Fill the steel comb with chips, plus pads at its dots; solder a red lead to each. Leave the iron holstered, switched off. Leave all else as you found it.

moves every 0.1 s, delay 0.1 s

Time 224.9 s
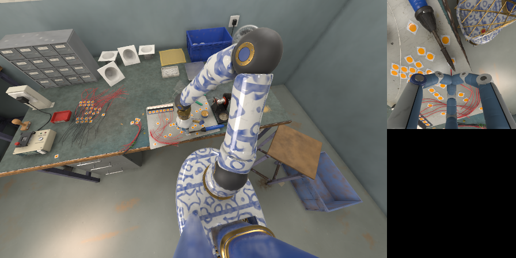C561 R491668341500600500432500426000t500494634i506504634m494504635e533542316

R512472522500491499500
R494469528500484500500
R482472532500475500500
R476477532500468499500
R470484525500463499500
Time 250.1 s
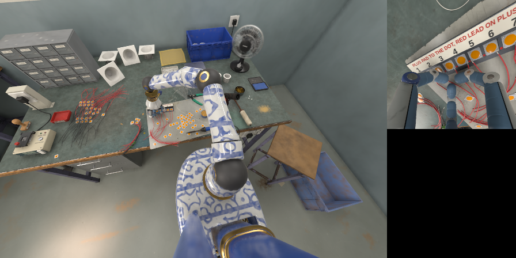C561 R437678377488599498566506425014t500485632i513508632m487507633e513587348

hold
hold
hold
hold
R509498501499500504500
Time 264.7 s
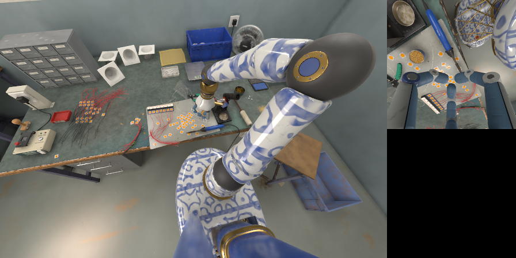C561 R512643347494600494432491428014t500485632i513508632m487507633e552534291

R567490507498548503500
R568492506499548503500
R568494504500547504500
R568496501501547504500
R568499497502546504500
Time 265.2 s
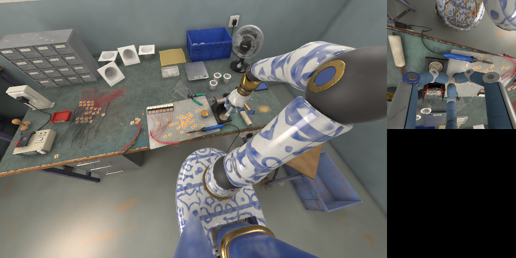C561 R550637350482598502403482514014t500485632i513508632m487507633e553532281

R569501493503543504500
R570503491503538504500
R571505490503534503500e525508489
R570507489504530502500e528511489
R569509488505527502500e529513489
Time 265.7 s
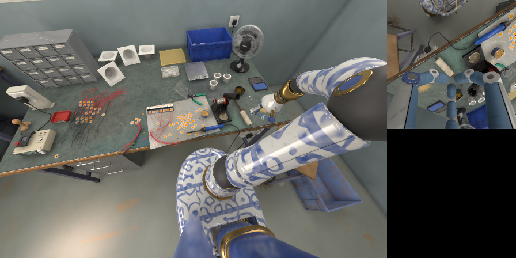C561 R586638347482596521439473575014t500485632i513508632m487507633e562534275

R568511487505525502500e530515489
R568515485506522502500
R563522483508519501500
R544539481512512502500
R522555481515506502500
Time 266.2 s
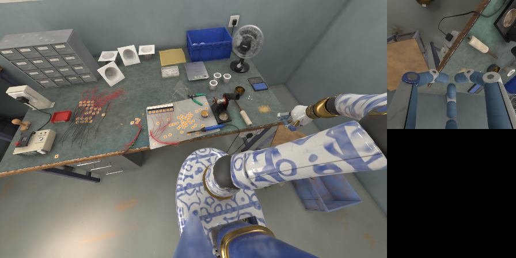C561 R621645340490592537477462590014t500485632i513508632m487507633e579544268

R506566484516502502500
R498570487516500502500
R494571490517499502500
R494571493518500503500
R492571501521500503500
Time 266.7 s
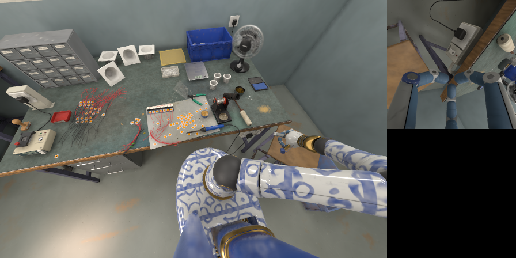C561 R626678332487578561485438577014t500485632i513508632m487507633e601572247

R489568510523500504500
R487555517520500503500
R488540519515500502500
R492521513508500500500
R497507505503500500500
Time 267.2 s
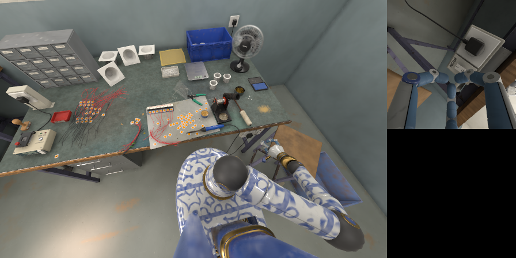C561 R621708337483552583490415552014t500485632i513508632m487507633e604622230

hold
hold
hold
Rt500508503i497499502m502499503
Rt500521506i501502514m499500514
Rt500536503i501504520m497501520
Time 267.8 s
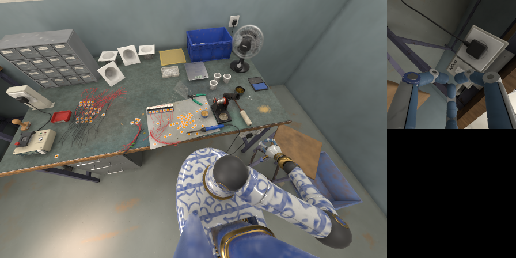C561 R621709338483550585490413549014t500485632i513508633m487507633e604626230

Rt500537496i499504517m498500517
Rt500526492i498502509
Rt500514492
Rt500503498i495498499m504498499
Rt500495504i495496495m505498496
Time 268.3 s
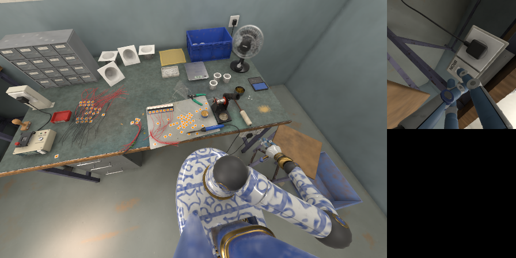C561 R621709338483550585490414549030t500531632i514513656m484508655e604626230

Rt500488508i495495484m506497485
Rt500474514i501497468m502500468
Rt500475511i509501461m493504461
Rt500481508i509504470m491506470
Rt500484508
